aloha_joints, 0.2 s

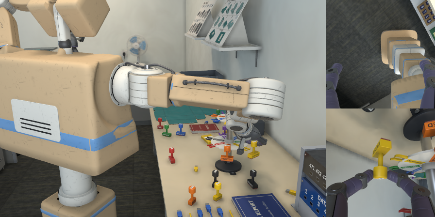R joints 88 84 -114 118 -16 -36 14, 463 -460 152, 77 -6 -64, 8 100 0, 18, tips 0 -18 146, 0 17 146. L joints 164 33 -118 121 -76 59 -100, 265 248 413, 0 0 -100, 0 -100 0, 126, tips 0 75 146, 0 -74 147. Torso joints 492. Base. Camera -649 -728 635, 82 49 -29, 50 -86 -3
[2.862, 0.577, -2.053, 2.108, -1.318, 1.022, -1.743, 1.00, 0.000, 0.075, 0.146, 0.000, -0.074, 0.147, 1.544, 1.472, -1.986, 2.067, -0.282, -0.622, 0.245, 0.14, 0.000, -0.018, 0.146, 0.000, 0.017, 0.146, 0.492, 0.000, 0.000, 0.000]

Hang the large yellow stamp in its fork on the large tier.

[2.862, 0.577, -2.053, 2.107, -1.318, 1.021, -1.743, 1.00, 0.000, 0.075, 0.146, 0.000, -0.074, 0.147, 1.522, 1.434, -1.994, 2.057, -0.253, -0.647, 0.251, 0.03, 0.000, -0.010, 0.143, 0.000, 0.004, 0.141, 0.492, 0.000, 0.000, 0.000]
